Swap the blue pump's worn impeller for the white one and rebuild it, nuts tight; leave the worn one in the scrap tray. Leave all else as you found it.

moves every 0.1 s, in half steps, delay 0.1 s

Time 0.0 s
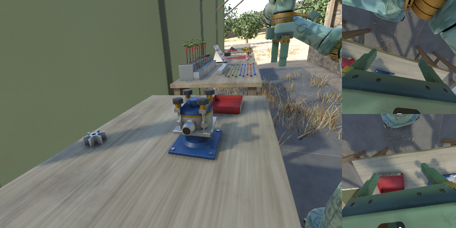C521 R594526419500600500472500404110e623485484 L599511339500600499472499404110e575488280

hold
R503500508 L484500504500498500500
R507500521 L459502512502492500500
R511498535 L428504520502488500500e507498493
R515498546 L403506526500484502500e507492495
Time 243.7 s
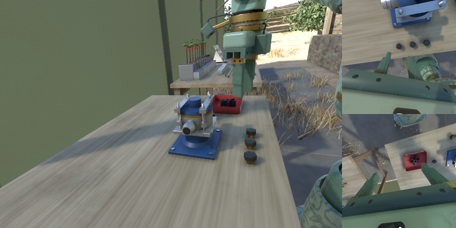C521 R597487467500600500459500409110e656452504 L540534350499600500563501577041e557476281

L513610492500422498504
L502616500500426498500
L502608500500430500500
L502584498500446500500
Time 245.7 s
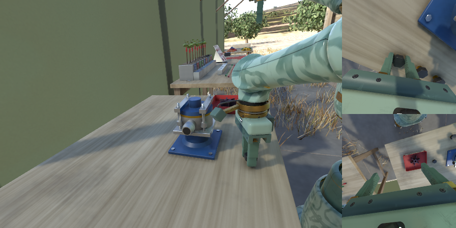C521 R596487468500600500459500409110e656452504 L543576347500600499507501600030e559498281

L500476500500486500490
L500452500500470500500
L500424500500446500500
L498404502500426500500e501464490
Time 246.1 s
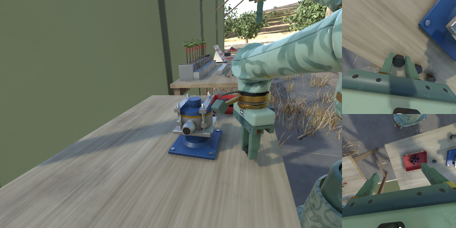C521 R596487468500600500459500409110e656452504 L542569347500600499490501600030e559496280

L491402507500416498500
L482406513500410498500
L473418520500408498500
L464430527500408500500
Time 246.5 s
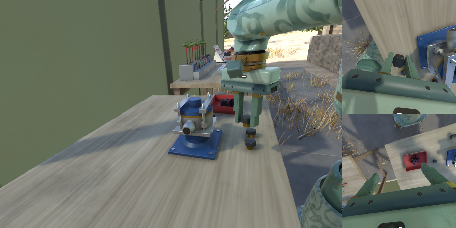C521 R596487468500600500459500409110e656452504 L539548349500600499431500573030e558489279

L452444533500408500500
L441456539500410500500
L434468546500414500500
L432478548500420502500
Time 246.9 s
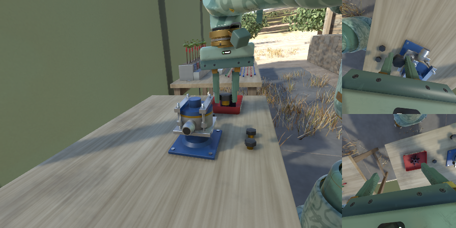C521 R597487467500600500459500409110e656452504 L528536357500600499401501511030e553487288

L445490538500438502500
L463498524500462502500
L481500511500482502500
hold
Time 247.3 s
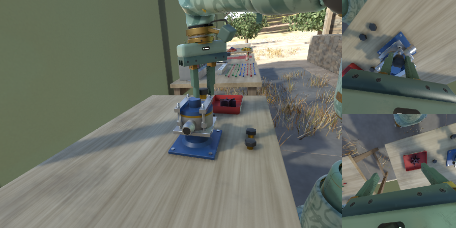C521 R596487468500600500459500409110e656452504 L517534364500600499404500471030e548487300

hold
hold
L500512500
L500524500
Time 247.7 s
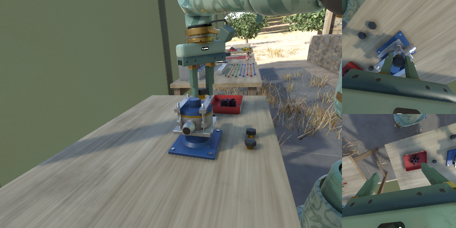C521 R596487468500600500459500409110e656452504 L517535364500600499404500471030e548487300

L500524498
L500520498500508500500
L500516500500550500500
L502516500500594500500
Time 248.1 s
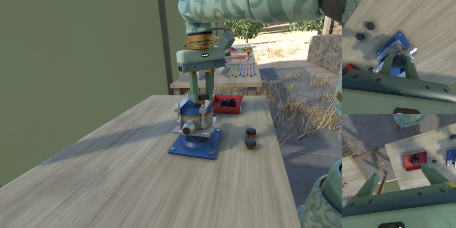C521 R597487467499600500459500409110e656452504 L517538364499600500403499478030e548489300

L502516500500614500500
L502516500498618500500
L502514498498618500500
L502514498498618500500
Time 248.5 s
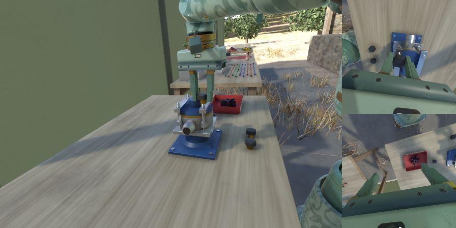C521 R597487468499600500459500409110e656452504 L517538365499600500426499567030e548485300

L501514496498620500500
L501514496498620500500
L501514496498618500500
L499514496498618500500
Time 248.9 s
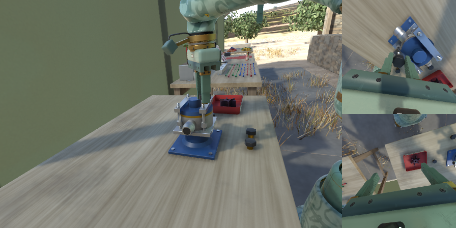C521 R597487468499600500459500409110e656452504 L517538365499600500495500600030e548482300

L499514496498620500500
L499514496498620498500
L501514496498618498500
L501514494498618500500
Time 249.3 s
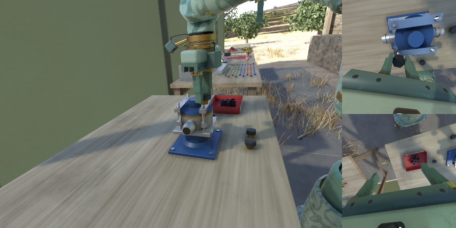C521 R597487468499600500459500409110e656452504 L517538365499600500575501566030e548478300

L501514494498618500500
L499514494498618498500
L499514494498620498500
L499514494498618500500
